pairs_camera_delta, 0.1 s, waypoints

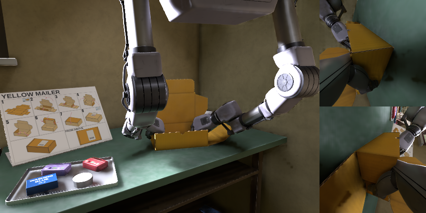R 191 137 1031, -4 47 88, -98 14 -12, 0, tips 16 41 123, 21 52 126, 5 51 124, -11 50 121, -28 48 109. L -34 146 991, -25 51 83, -97 -7 -25, 9, tips 16 -35 124, 22 -60 125, 5 -59 125, -12 -56 121, -30 -57 109. Base. Camera 1109, -3 -99 -17

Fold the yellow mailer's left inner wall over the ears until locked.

R: position x=+0 y=+6 z=-1 rotation rx=+1.3 ry=-0.7 rz=+0.2 thumb thumb_x=+6 thumb_y=+36 thumb_z=-22 index index_x=-2 index_y=-25 index_z=-13 middle middle_x=+0 middle_y=-8 middle_z=-5 ring ring_x=+0 ring_y=-3 ring_z=-2 little little_x=+0 little_y=-1 little_z=+0 | L: position x=+7 y=+27 z=-4 rotation rx=+0.1 ry=-0.8 rz=-2.0 grip=-3 thumb thumb_x=+0 thumb_y=-2 thumb_z=+0 index index_x=+0 index_y=+0 index_z=+0 middle middle_x=+0 middle_y=+0 middle_z=+0 ring ring_x=+0 ring_y=+2 ring_z=-1 little little_x=+0 little_y=+0 little_z=+0 | base forward=-1 left=+0 turn_left=+0.0
